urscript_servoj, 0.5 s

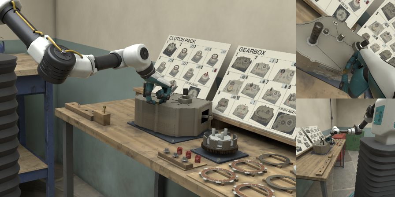R joints 0 53 93 36 -58 26, 445 -545 115, -2 -3 -100, 94 -33 -1, 6, tips 17 32 106, 18 62 108, 7 44 70, -10 41 61, -22 40 55. Torso joints 453. Base. Camera -894 -1510 534, 78 59 -23, 61 -79 3
servoj([-0.0073, 0.9243, 1.6266, 0.6305, -1.0195, 0.4481])
rq_move(240)
set_thumb([0.017, 0.032, 0.106])
set_index([0.018, 0.062, 0.108])
set_middle([0.007, 0.044, 0.070])
set_ring([-0.010, 0.041, 0.061])
set_little([-0.022, 0.040, 0.055])
set_torso([0.453])
set_base([0.000, 0.000, 0.0000])

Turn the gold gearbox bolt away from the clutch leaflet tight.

servoj([-0.0041, 0.9992, 1.5780, 0.9316, -0.9248, 0.0056])
rq_move(241)
set_middle([0.006, 0.043, 0.074])
set_ring([-0.010, 0.040, 0.065])
set_little([-0.021, 0.039, 0.059])
set_base([0.000, 0.000, 0.0002])
